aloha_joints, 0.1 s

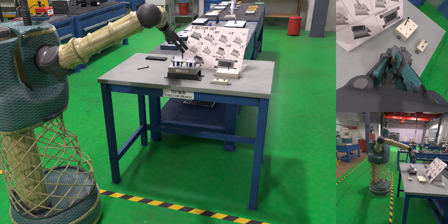R joints 127 45 52 103 72 73 93, 863 -338 183, 52 -37 -77, -57 -82 0, 10. Torso joints 552. Base. Camera -621 -1765 706, 62 66 -42, 72 -69 -3
[2.220, 0.783, 0.901, 1.795, 1.255, 1.279, 1.621, 0.09, 0.552, 0.000, 0.000, 0.000]

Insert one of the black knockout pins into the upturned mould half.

[2.214, 0.781, 0.899, 1.794, 1.251, 1.275, 1.627, 0.00, 0.552, 0.000, 0.000, 0.000]
